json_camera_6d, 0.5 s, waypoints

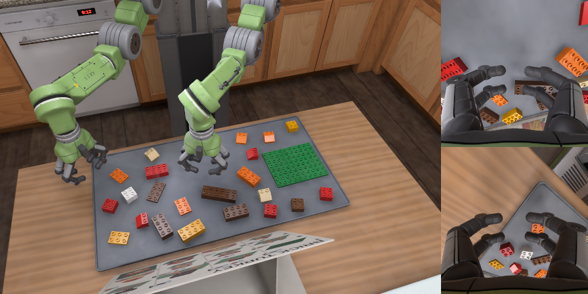R -370 67 929, 0 65 76, 62 -60 51, 34, tips 18 -25 130, 18 25 131, -18 25 131, -18 -25 131. L -44 59 937, 1 64 77, 99 11 -11, 27, tips 18 22 130, 18 -21 131, -18 -21 131, -18 21 131. Base. Camera 806, 0 -65 -76
{"right": {"position": [-0.370, 0.067, 0.929], "rotation": [-0.788, -0.471, 0.395, 0.615, -0.600, 0.512], "gripper": 0.034, "thumb": [0.018, -0.025, 0.130], "index": [0.018, 0.025, 0.131], "middle": [-0.018, 0.025, 0.131], "ring": [-0.018, -0.025, 0.131]}, "left": {"position": [-0.044, 0.059, 0.937], "rotation": [0.157, -0.761, 0.630, 0.987, 0.114, -0.109], "gripper": 0.027, "thumb": [0.018, 0.022, 0.130], "index": [0.018, -0.021, 0.131], "middle": [-0.018, -0.021, 0.131], "ring": [-0.018, 0.021, 0.131]}, "base": [0.000, 0.000, 0.000]}

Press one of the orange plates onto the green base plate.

{"right": {"position": [-0.370, 0.067, 0.929], "rotation": [-0.788, -0.471, 0.396, 0.616, -0.600, 0.511], "gripper": 0.034, "thumb": [0.018, -0.025, 0.130], "index": [0.018, 0.025, 0.131], "middle": [-0.018, 0.025, 0.130], "ring": [-0.018, -0.025, 0.130]}, "left": {"position": [-0.181, 0.105, 0.919], "rotation": [0.281, -0.734, 0.618, 0.960, 0.216, -0.181], "gripper": 0.027, "thumb": [0.018, 0.022, 0.130], "index": [0.018, -0.022, 0.130], "middle": [-0.018, -0.022, 0.130], "ring": [-0.018, 0.022, 0.130]}, "base": [0.000, 0.000, 0.000]}
